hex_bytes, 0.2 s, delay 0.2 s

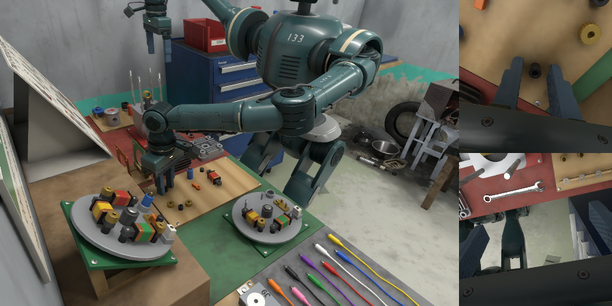R -227 265 1013, 0 100 0, -62 0 79, 110. L -146 510 606, 0 100 1, -49 0 -87, 27. Base. Camera 525, 3 54 84, 100 -5 0

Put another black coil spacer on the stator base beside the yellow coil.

800800800800800800000800800800800800800FF3800800800
